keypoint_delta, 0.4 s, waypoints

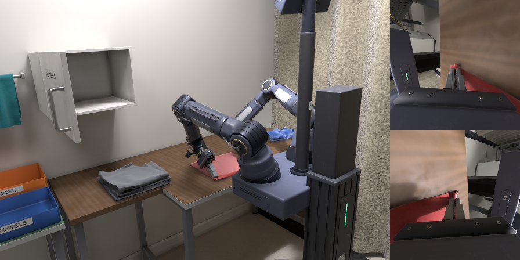R 280 642 1501, 39 67 -63, 35 -74 -57, 3. L 62 642 1362, 40 67 -63, -35 74 57, 3. Base. Camera 665, -2 28 96, 100 6 0

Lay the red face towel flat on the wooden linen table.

R499499501495508506504492494 L499498501496508506504491494 B500500500
